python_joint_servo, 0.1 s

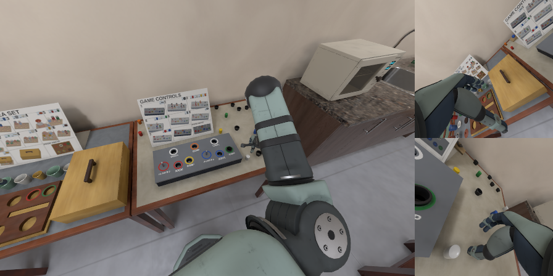R joints 116 19 -37 110 -18 29 12, 413 -499 876, -1 -1 -100, 77 -64 0, 44, tips 13 11 105, 20 68 105, 5 68 105, -8 34 56. L joints 161 67 55 118 81 -9 -42, 437 331 1196, 1 1 -100, -100 -1 -1, 81, tips 13 10 103, 18 -89 104, 3 -89 105, -11 -90 102. Torso joints 789. Base. Head -30 49. Camera 121 -39 1519, 57 -32 -76, -49 -87 0
right.servo_j([2.024, 0.325, -0.640, 1.912, -0.311, 0.513, 0.204])
right.gripper.move(0.044)
right.move_thumb(0.013, 0.011, 0.105)
right.move_index(0.020, 0.068, 0.105)
right.move_middle(0.005, 0.068, 0.105)
right.move_ring(-0.008, 0.034, 0.056)
left.servo_j([2.807, 1.167, 0.956, 2.068, 1.410, -0.151, -0.725])
left.gripper.move(0.081)
left.move_thumb(0.013, 0.010, 0.103)
left.move_index(0.018, -0.089, 0.104)
left.move_middle(0.003, -0.089, 0.105)
left.move_ring(-0.011, -0.090, 0.102)
torso.move(0.789)
base.move(0.000, 0.000, 0.000)
head.move(-0.516, 0.858)

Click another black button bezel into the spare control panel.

right.servo_j([1.951, 0.450, -0.691, 1.813, -0.416, 0.516, 0.110])
left.servo_j([2.806, 1.169, 0.956, 2.071, 1.409, -0.149, -0.724])
